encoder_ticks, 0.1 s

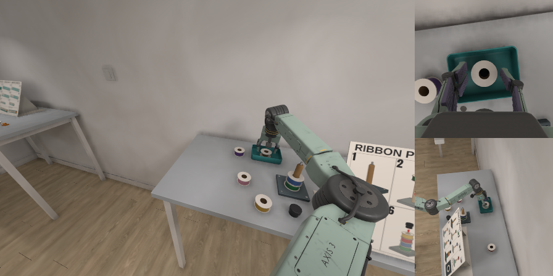R joints 48 99 -83 65 -96 82 -147, 923 -188 50, 36 -9 -93, -26 -96 -1, 68. Torso joints 549. Base. Camera 245 16 483, 85 15 -50, 18 -98 0
2597,3177,1108,2790,953,2982,377,68,549,0,0,2048

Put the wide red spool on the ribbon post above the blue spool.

2590,3212,1126,2769,975,3013,365,68,549,0,0,2048
